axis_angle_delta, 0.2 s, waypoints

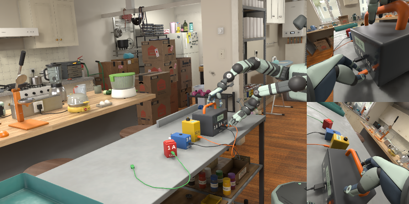R 707 -77 162, 10 18 -98, 94 -34 4, 43, tips 12 1 104, 13 78 105, 5 36 62, -9 34 56. L 631 -30 36, 35 -51 -79, -83 -56 -1, 1, tips 13 -30 104, 13 -48 105, 5 -37 53, -8 -36 46. Base. Camera 1584 1510 573, -29 -94 -20, -95 31 -7

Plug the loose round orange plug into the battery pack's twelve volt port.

right position: -0.2 0.3 -2.5; rotation: 0.26 0.92 0.31 2.6; gripper: 4.2; thumb: 0.0 0.0 0.0; index: 0.1 -0.6 0.0; middle: -0.1 0.3 1.0; ring: 0.0 0.0 0.0
left position: 0.2 -0.1 -0.2; rotation: -0.16 0.93 0.33 0.7; gripper: 0.0; thumb: 0.1 -1.1 -0.4; index: 0.2 1.2 -0.4; middle: 0.0 0.0 0.0; ring: 0.0 0.0 0.0
base: 0.0 0.0 0.0
